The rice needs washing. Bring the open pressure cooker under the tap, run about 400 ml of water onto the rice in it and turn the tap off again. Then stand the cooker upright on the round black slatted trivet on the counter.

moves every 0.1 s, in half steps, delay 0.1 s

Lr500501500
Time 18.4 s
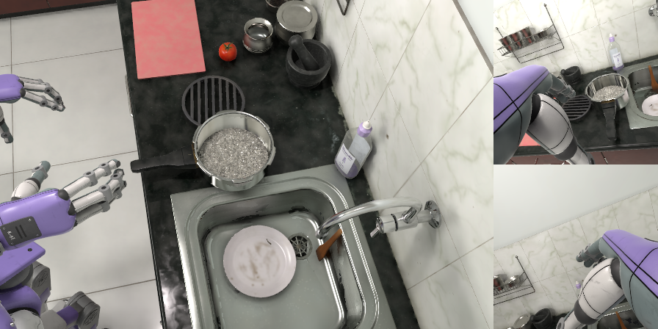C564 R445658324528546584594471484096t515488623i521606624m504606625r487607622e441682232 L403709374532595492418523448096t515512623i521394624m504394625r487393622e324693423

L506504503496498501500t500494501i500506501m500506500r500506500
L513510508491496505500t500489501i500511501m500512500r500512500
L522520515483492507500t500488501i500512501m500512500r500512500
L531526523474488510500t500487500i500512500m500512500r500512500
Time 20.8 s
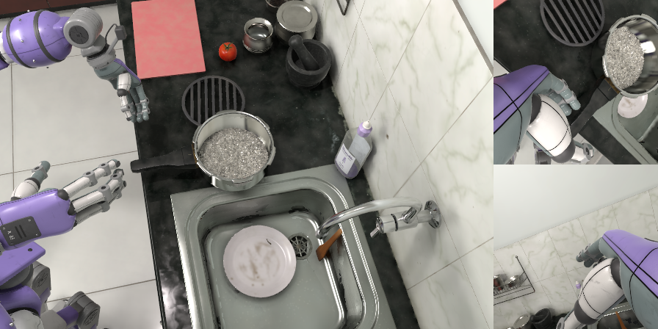C564 R446658324528546584594471484096t515488623i521606624m504606625r487607622e441682232 L447748401528537411473414456051t515487624i521420625m504420625r488419622e354725417

L528590488472484510500
L520598475476488509500
L514588472483490507500e509546479
L510568477487492506500e504532484
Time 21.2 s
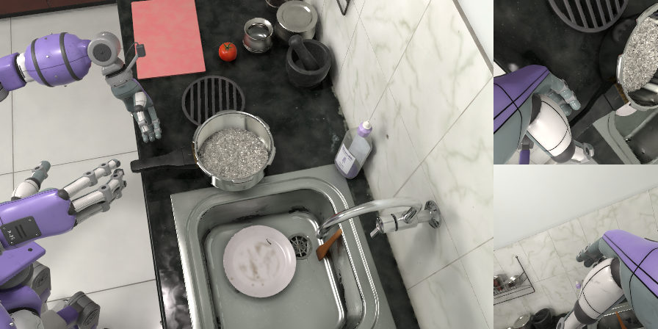C564 R446658324528546584594471484096t515488623i521606624m504606625r487607622e441682232 L452764398533523409482407469051t515487624i521420625m504420625r488419622e358734413

L504542486
hold
L500502500
hold
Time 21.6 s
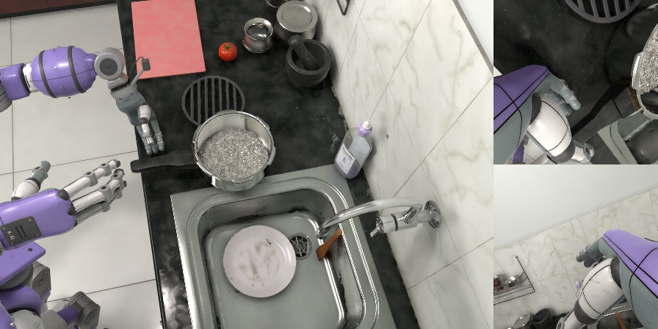C564 R446658324528546584594471484096t515488623i521606624m504606625r487607622e441682232 L453771395535520409484405473052t515487624i521420625m504420625r488419622e358738411

hold
L503500494
L506504485
L513508470498500500500
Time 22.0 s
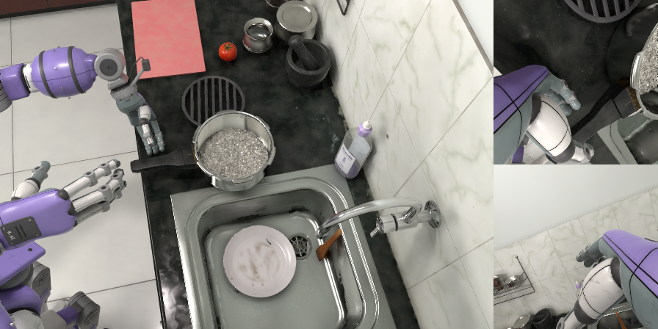C564 R445658324528546584594471484096t515488623i521606624m504606625r487607622e441682232 L453771395535520409484405473052t515487624i521420625m504420625r488419622e358739411

L516512458
L520516446
L523518441
L523518439
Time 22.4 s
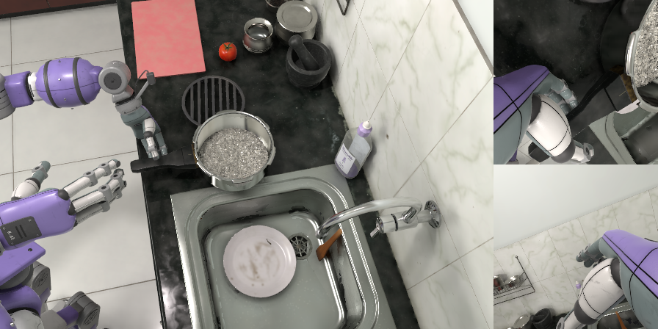C564 R445658324528546584594471484096t515488623i521606624m504606625r487607622e441682232 L457774384535520409484405474052t515487624i521420625m504420625r488419622e361742408

L523518445
L519514456
L513510466
L507506479
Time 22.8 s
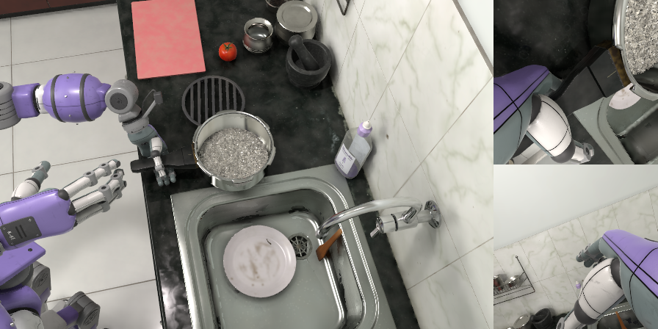C564 R446658324528546584594471484096t515488623i521606624m504606625r487607622e441682232 L461777375535520409484405474052t515487624i521420625m504420625r488419622e364744405

hold
hold
hold
Li500509500m500509500r500509500
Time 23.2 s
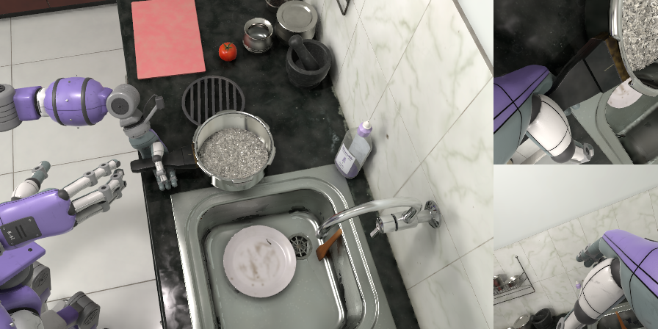C564 R445658324528546584594471484096t515488623i521606624m504606625r487607622e441682232 L461778373536520409484405474052t515487624i521420625m504420625r488419622e364745404

Li501508502m499509503r498509502
Li501518496m500517494r499517496
Li501518496m501517494r500517495
Li500518495m501517493r502517494
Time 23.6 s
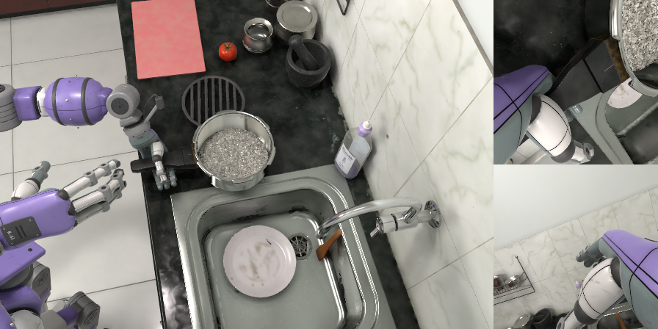C564 R445658324528546584594471484096t515488623i521606624m504606625r487607622e441682232 L461778373536520409484405474037t515486624i522435624m504435623r486434620e364745404

Li499516493m501515491r502515493
Li498516492m500514490r502515492
Li498515491m500513489r502514491
Li498514489m500512488r502513490
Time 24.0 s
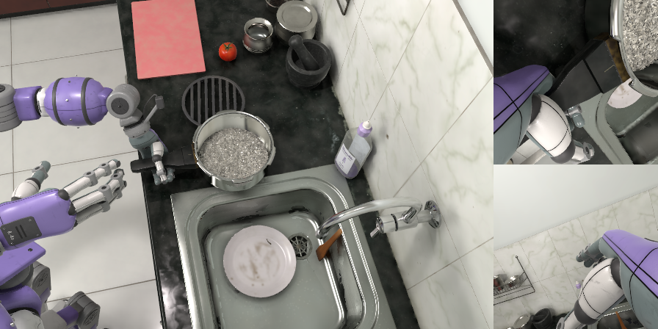C564 R446658324528546584594471484096t515488623i521606624m504606625r487607622e441682232 L461778373535519409484405474016t515486624i521456616m506454611r489454611e364745404

Li498513489m498511488r502512489
L500498500502500500500i498512488m501510487r501511488
Li498511487m501508487r501510487
Lt502486500i500502494m502501494r500502494
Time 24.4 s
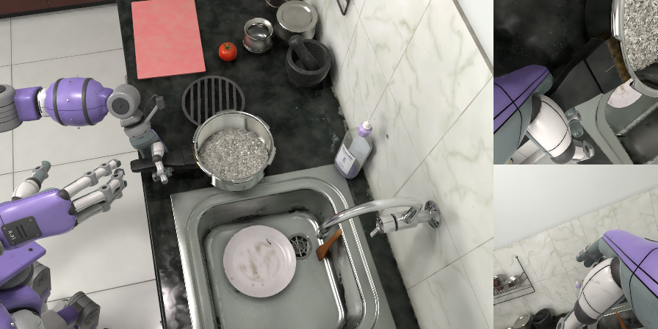C564 R446658325528546584594471484096t515488623i521606624m504606625r487607622e441682232 L462778373535519408484405474002t515486624i519471603m505469596r491469597e365745403

Lt502479500i501496502m500503490r501505489
Lt505466493i501493506m500502491r501504489
Lt506461484m500502491r501504489
Lt506462482i500501495m500500492r500501492
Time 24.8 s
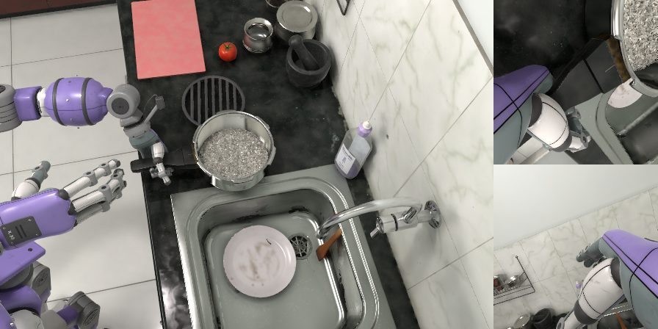C564 R445658325528546584594471484096t515488623i521606624m504606625r487607622e441682232 L461778373535519408484405474000t518467623i519466603m505470586r492476582e365745404

Lt506463481i499505491m500501492r500499494
Lt506465481i499509488m500501492r500499495
Lt506466480i499509488m501501492r500498495
Lt506467480i499509488m501500492r500498495
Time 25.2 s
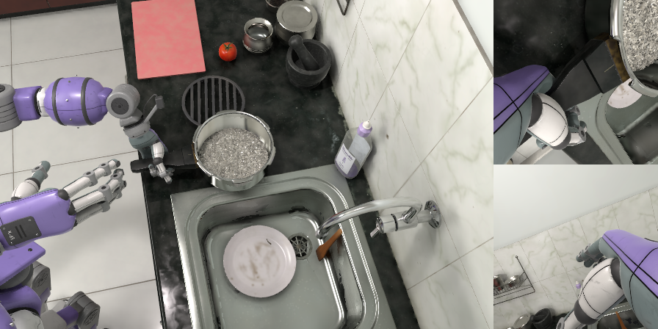C564 R445658324528546584594471484096t515488623i521606624m504606625r487607622e441682232 L461778373536519409484405474000t519458619i520462600m505468582r492475575e364745404

Lt506467480i499509488m501500492r499498495
Lt506468479i499509488m500500492r499498496
Lt506469479i499509489m500499493r499497496
Lt506469479i499509489m500499493r500497496
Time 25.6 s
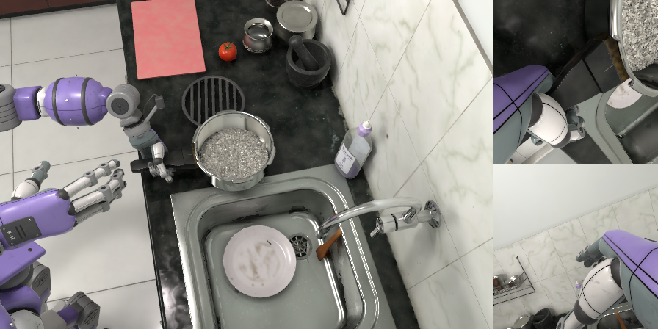C564 R445658324528546584594471484096t515488623i521606624m504606625r487607622e441682232 L462778373536520409484405473000t519452616i521458597m505466577r491472569e365744404

Lt506470478m500499493r500497496
Lt506471478m500499493r500497496
Lt506471478m501499493r500497496
Lt507472478m501499492r500496497
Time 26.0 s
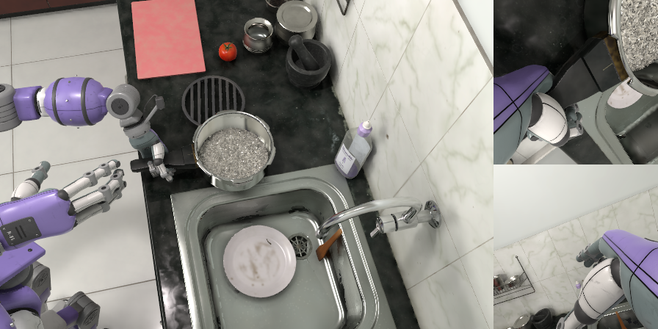C564 R445658324528546584594471484096t515488623i521606624m504606625r487607622e441682232 L462778373536520409485405473000t520447613i521455594m505464569r491468563e365744404

Lt507472478m501498492r500496497
Lr499496498
Lm500497495r499496498
Lt506472478m500495498r498496498
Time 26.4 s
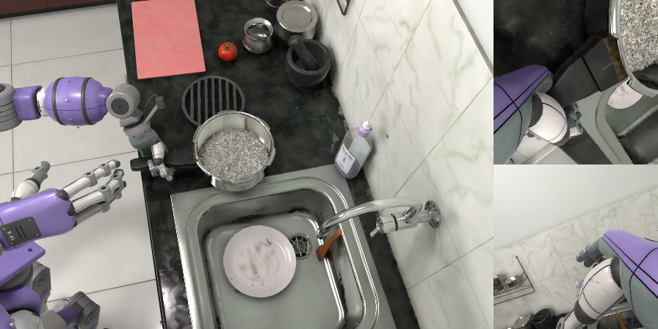C564 R445658324528546584594471484096t515488623i521606624m504606625r487607622e441682232 L462777373536521409485405473000t520446613i521455594m506463563r491466561e365744404

Lm499494500r498496499
Lm499493502r499495499
Lm499493503
hold
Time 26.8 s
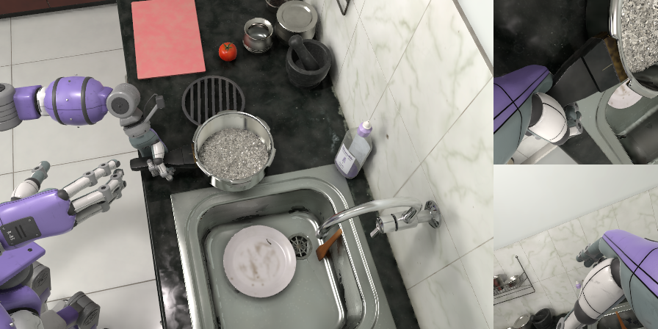C564 R445658324528546584594471484096t515488623i521606624m504606625r487607622e441682232 L461777373536520409486405473000t520445612i521454594m505460563r489464560e365744404

Lt502472478m500500501r501499498
Lm501501501r501498496
Lr501497495
L502502498499498492500m501499501
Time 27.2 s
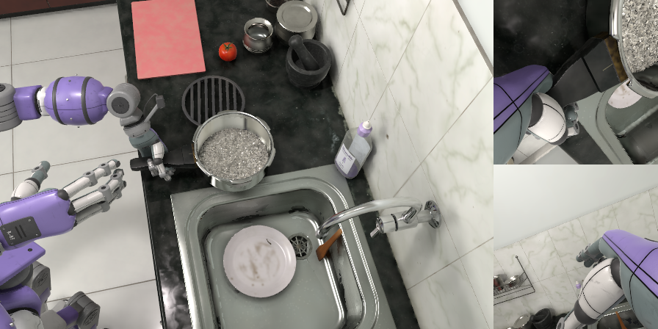C564 R445658324528546584594471484096t515488623i521606624m504606625r487607622e441682232 L461777373536520409486405473000t514443611i521454594m505461563r491463558e365744404

L502498498498494486500m501498501r500496497
L502494500495490479500m501497501r499496499
L504488501494486473500e458526510
L504484503493484469500t507474479m500499501r499500502
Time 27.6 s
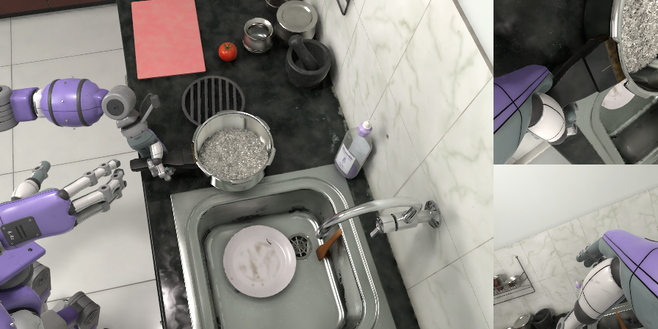C564 R446658324528546584594471484096t515488623i521606624m504606625r487607622e441682232 L462777373542514410480405475000t513442611i521455594m506460563r491463557e362747404

L502478502493484467500r498499504
L499470506489490468500r497497506
L497458510486498470500t508475479m500499500r497495504
L499446510486504470500r497493503
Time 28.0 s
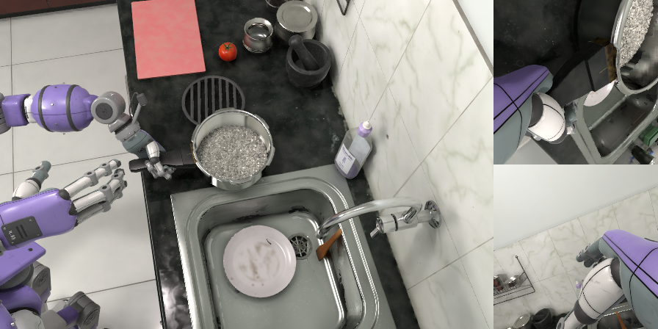C564 R446658325528546584595471484096t515488623i521606624m504606625r487607622e441682232 L462772374550497413466407484000t512440610i521455595m505460564r490466560e354753404

L502438502488506470500m501501499r497493503
L508432487494506475500m501501498r498493503
L512430475501506480500m501502497
L512440474506506485500m501503496r500494501
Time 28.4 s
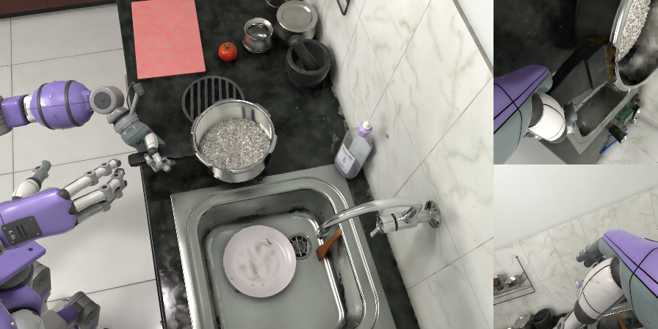C564 R446658325528546584594471484096t515488623i521606624m504606625r487607622e441682232 L463761374547482413457410496000t512440610i521454595m505459564r490465562e354755403

L511458481m501504495
L505478491r500495500
Lr499495500
Lm500504495
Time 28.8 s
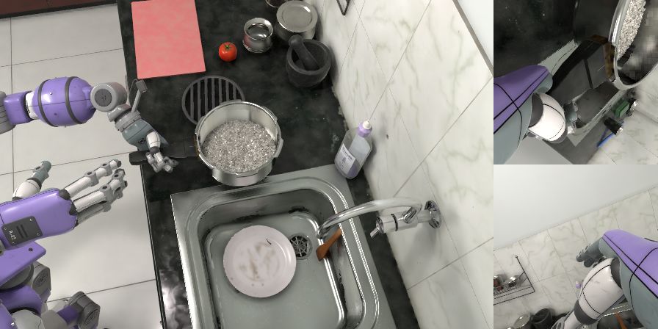C564 R446658325528546584594471484096t515488623i521606624m504606625r487607622e441682232 L465754370545482412457410497000t513440610i521454595m506460563r492466561e357752404

L498492498509500481500
L498492498511502479500
L500494498511502479500
L500494498509500481500
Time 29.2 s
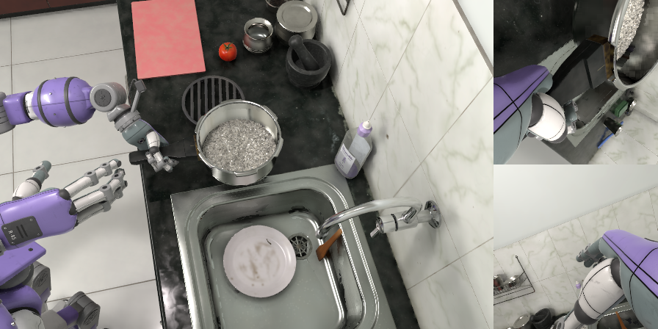C564 R446658325528546584594471484096t515488623i521606624m504606625r487607622e441682232 L464754371544482412455411496000t512440610i521454595m506460563r492467561e357752404

L500494498509500481500
hold
L498494498
L498494498508500485500
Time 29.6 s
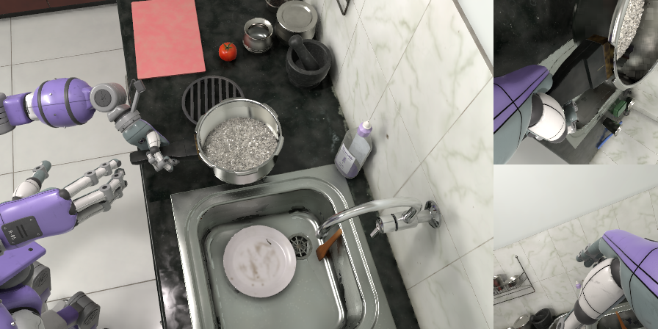C564 R446658325528546584595471484096t515488623i521606624m504606625r487607622e441682232 L465754371543482412452412495000t512440610i521454595m506460563r492467561e357752403

L498494498
hold
hold
hold
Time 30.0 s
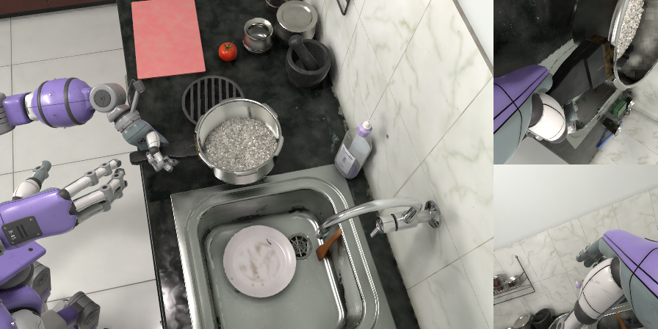C564 R446658325528546584595471484096t515488623i521606624m504606625r487607622e441682232 L465754370543482412452412494000t512440610i521454595m506460563r492467561e357752403

hold
R517504493t500501501i500499501m500498500r500498500 L505496483
R539508486502500502500t500507501i500493501m500493500r500493500 L511496465508502487500
R568514478505500505500t500511501i500488501m500488500r500488500 L521498440
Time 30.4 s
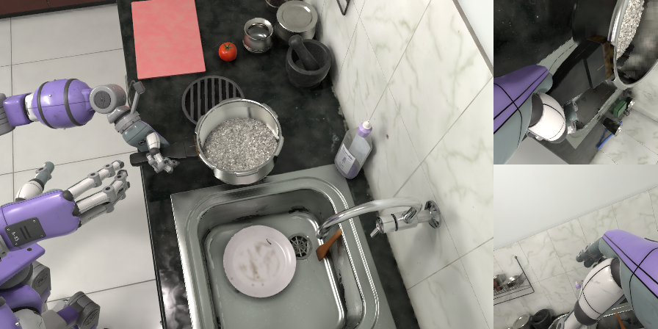C564 R448659324528546584595471484096t515489623i521604625m504605625r487605622e442683232 L465755369543482412452412494000t512440610i521454595m506460563r492467561e357753403

R583518474t500514501i500486501m500488500r500488500 L525498431508504487500e529498484
R566516480504500503500t500513500i500488500m500488500r500488500 L519498444506504487500e526498488
R536508491t500512500i500489500m500488500r500488500 L511496469e515500492
R517502496t500502500i500496500m500493500r500493500 L502494484508500487500e511504494
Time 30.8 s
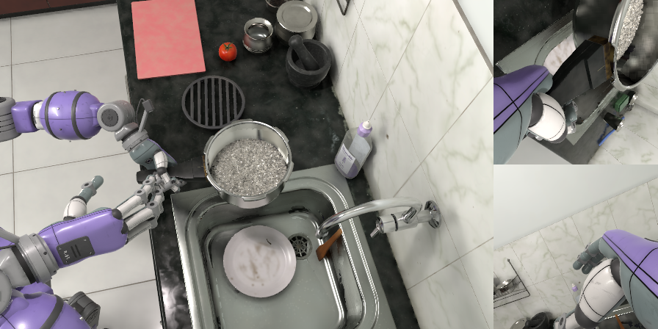C564 R463662320525544586596475485065t515507624i521586626m504588625r488588622e465701247 L470755356540482410453412496000t512440610i521454595m506461563r492467561e363752400

R513500494t500513500i500495500r500494500 L502494486508500487500e507504493
R519506493500500500500t500502500i500499500m500498500r500498500e539524552 L505496483e507506493
R523508493t500504500i500496500m500496500r500497500e528526541 L507498481e507508491
R523508493502500502500t501510498i500492499m500494499e512528516 L505496483e507506493
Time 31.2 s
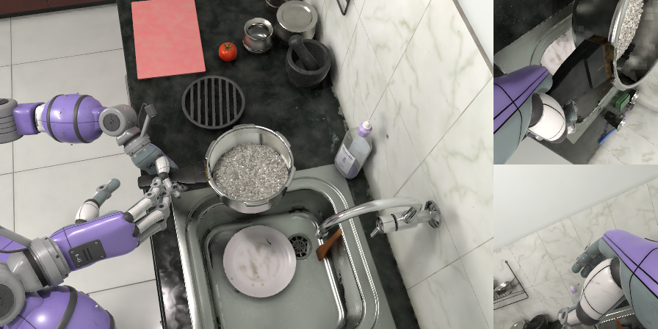C564 R467663319525544586596475485055t515513625i521582626m504583625r488582622e471706256 L471756354540483410453412496000t512440610i521454595m506461563r492467561e364752399

R518502491t502527495i500484498m500491499e502522500 L503492482506500487500e507504493
R518504491t500498500i500501500m500499500e503520505 L503492480
R522504491e504524511 L505496479
R547510485504500503500e511546524 L514498460508502487500e520482499
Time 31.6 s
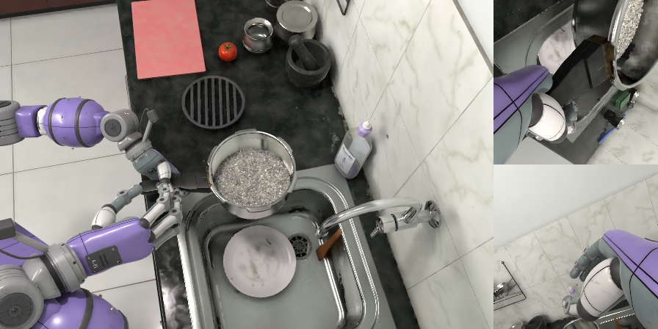C564 R471664317525543587596476484037t516524623i521575625m504578625r488581622e472709257 L472756350541483410454411496000t512440610i521454595m506461563r492467561e365752398

R581516476505500505500e513572534 L524498433508504487500e537462497
R604524469505500507500m500501500e505584531 L531498414506506489500e548454489
R610526466505500505500e494576513 L532500410506506489500e554456480
R606524466505500505500e489562506 L529500417508504489500e553462472
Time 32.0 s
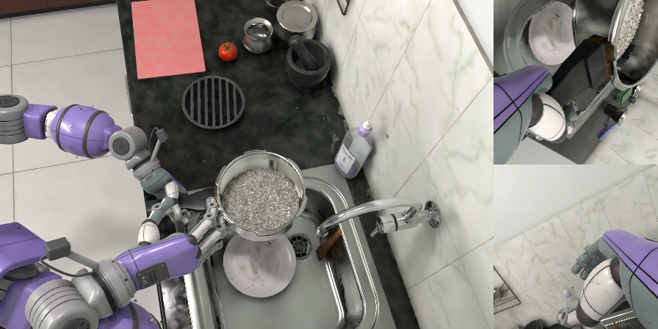C564 R488667313523542588597480484051t515513624i521580625m504580625r488581622e474722262 L477756336538483409455411498000t512440610i521454595m506461563r492467561e372745397

R606524468505500505500 L529500417508504489500e553478457
R604522469506500503500 L530500420508504489500
R606522468506500503500 L530502422508502489500
R604520467506502503500 L524498435506502489500
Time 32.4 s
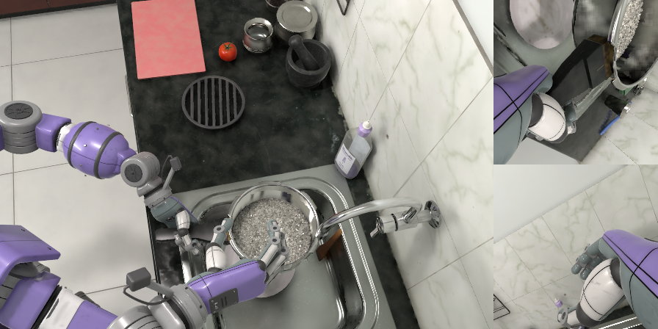C564 R510672306520539590598484485052t515513624i521580625m504580625r488581622e472733264 L483758319535484408457410500000t512440610i521454595m506461563r492467561e382740388

R604520469505502505500 L517498452
R605522471507500505500 L510496473506500487500
R606520469508500503500
R606520469506502503500
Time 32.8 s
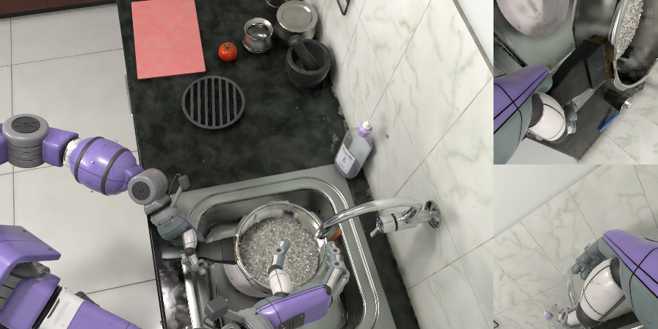C564 R532677300518536591598489485052t515513624i521580625m504580625r488581622e472734264 L486758311534484407458409501000t512440610i521454595m506461563r492467561e387740380

R606520469506502503500
R605524471507500505500
R605530475507500505500
R587550489507502505500e508472503
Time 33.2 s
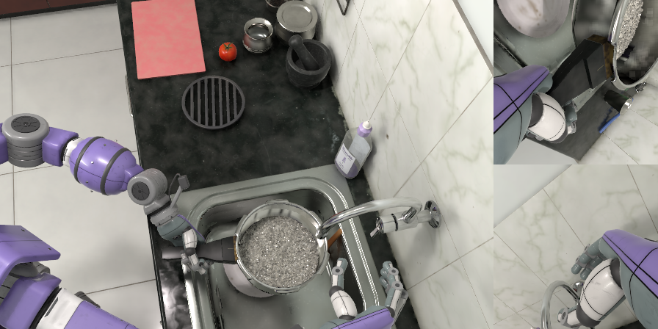C564 R554683294516533593599493486052t515513624i521580625m504580625r488581622e473727262 L486758311534484407458409500000t512440610i521454595m506461563r492467561e388739380

R568574504509502505500
R553594522511500508500
R542596529511500508500
R536600532509500507500
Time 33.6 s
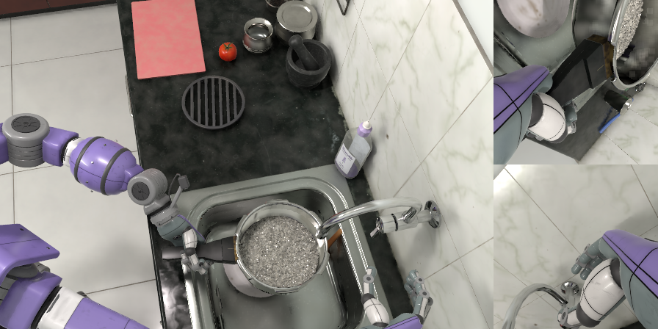C564 R569702297513528595599500486052t515513624i521580625m504580625r488581622e474727265 L486758311534484407458409500000t512440610i521454595m506461563r492467561e388739380

R534602531509500509500
R533602533509500509500e506524537
R531602537509500507500e508520542
R517594549507500505500e502532539
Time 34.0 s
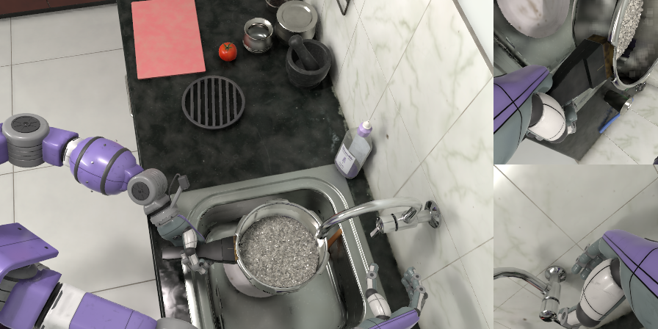C564 R575721303511523597599506487052t515513624i521580625m504580625r488581622e475731270 L486758311534484407458409500000t512440610i521454595m506461563r492467561e388739380

R503582557e493546531
R494562554e488550525
R489542543e489542519
R492522525
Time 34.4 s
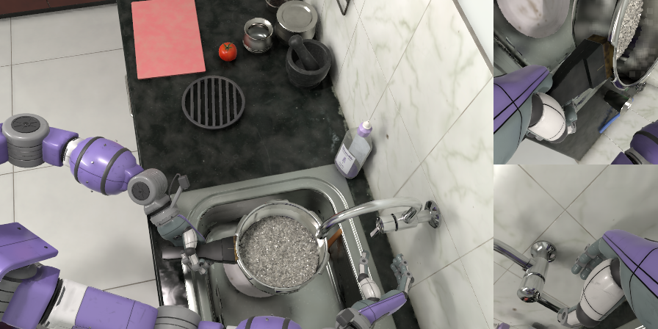C564 R576736314511521597599508487052t515513624i521580625m504580625r488581622e474739277 L486758311534484407458409500000t512440610i521454595m506461563r492467561e388739380

hold
hold
hold
hold
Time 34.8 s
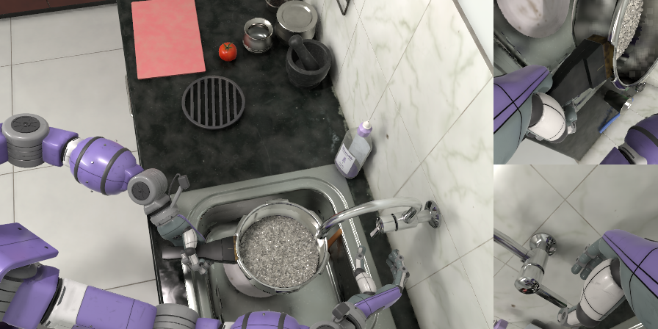C564 R576739316511521597599508487052t515513624i521580625m504580625r488581622e473742278 L486758311534484407458409500000t512440610i521454595m506461563r492467561e387739380

hold
R496496499
hold
hold
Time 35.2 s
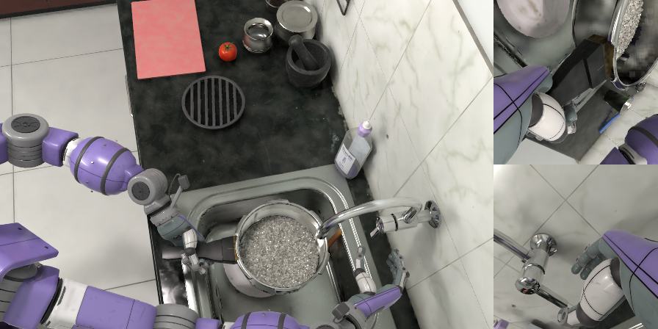C564 R576738316511521597599508487052t515513624i521580625m504580625r488581622e473742278 L486758311534484407458409500000t512440610i521454595m506461563r492467561e387739380

R498498500
hold
Rt500502500i500498500m500499500r500498500
R498500512500502500500t500505500i500495500m500495500r500495500
